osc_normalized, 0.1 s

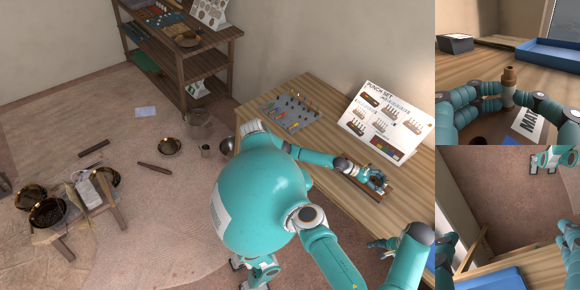R 277 -403 238, 0 0 -100, 0 100 0, 126, tips 0 -75 146, 12 74 147, -12 74 147. L 633 -56 75, 73 -65 -20, -67 -74 0, 11, tips 0 15 130, 12 -14 130, -12 -13 131. Base. Camera -410 -584 1306, 21 63 -75, 95 -31 0

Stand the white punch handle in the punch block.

[0.000, 0.000, 0.000, 0.000, 0.000, 0.000, -1.00, 0.000, 0.000, 0.000, 0.000, 0.000, 0.000, 0.000, 0.000, 0.000, 0.000, 0.000, 0.000, 0.000, 0.000, 0.000, 1.00, 0.000, 0.041, 0.025, 0.000, -0.028, 0.010, 0.000, -0.034, 0.016, 0.000, 0.000, 0.000]
